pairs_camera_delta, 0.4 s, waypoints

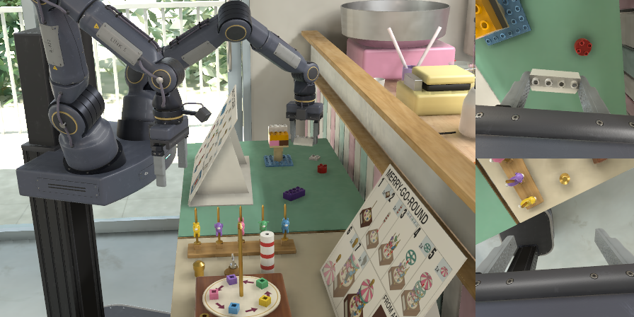R -150 30 1400, 2 94 34, -31 33 -89, 110. L 217 -62 1991, 3 94 34, 93 10 -35, 63. Base. Camera 747, -2 -94 -34

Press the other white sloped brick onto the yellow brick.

R: position x=+0 y=+0 z=+0 rotation rx=+0.0 ry=+0.0 rz=-0.1 | L: position x=-59 y=-60 z=+55 rotation rx=-0.3 ry=-16.0 rz=-5.4 grip=-10 | base forward=+0 left=+0 turn_left=+0.0
